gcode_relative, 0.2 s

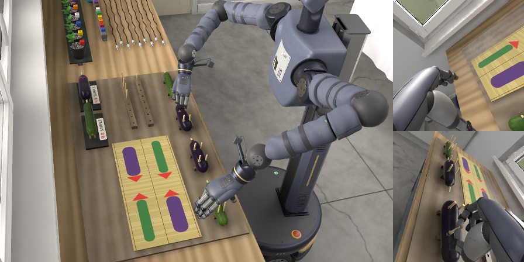R 454 -104 838, 3 10 -99, 23 97 10, 0, tips 18 37 106, 20 54 108, 6 44 70, -10 41 62, -21 40 56. L 430 510 973, 0 0 -100, -97 -22 0, 96, tips 15 12 123, 21 -106 124, 4 -106 125, -13 -107 122, -28 -104 102. Base. Camera 653 1295 2042, -13 -71 -69, -99 12 6

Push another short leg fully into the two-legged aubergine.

T1 G91 G1 X0.0 Y0.1 Z-3.9 A0.0 B0.0 C0.0 S0.1
T1 M100 (thumb) 1.2 7.6 -6.3
T1 M100 (index) 2.1 -6.8 -7.4
T1 M100 (middle) 0.0 0.0 -1.0
T1 M100 (ring) 0.1 0.8 -2.8
T1 M100 (little) 0.0 0.0 -1.0
